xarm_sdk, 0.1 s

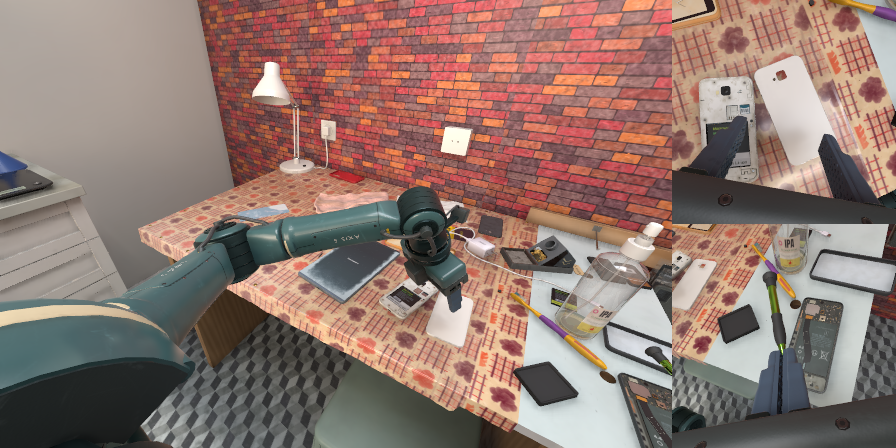R 452 -222 123, 58 39 -71, 55 -84 -1, 1. L 540 116 76, 38 -18 -91, -51 -86 -4, 71. Base. Head 35 30. Camera 103 52 455, 71 49 -51, 57 -82 0
right.set_servo_cartesian([452.0, -221.5, 122.9, -179.4, -44.5, 32.9])
right.set_gripper_position(10)
left.set_servo_cartesian([539.6, 115.7, 76.3, -177.5, -24.6, -32.0])
left.set_gripper_position(546)
base.move(0.0, 0.0, 0.0)
head.move(35.0, 30.5)

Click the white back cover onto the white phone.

right.set_servo_cartesian([452.0, -221.6, 123.0, -179.4, -44.6, 32.9])
right.set_gripper_position(1)
left.set_servo_cartesian([537.1, 102.5, 72.0, -177.4, -28.2, -16.1])
left.set_gripper_position(618)
base.move(-0.1, 0.1, 0.0)
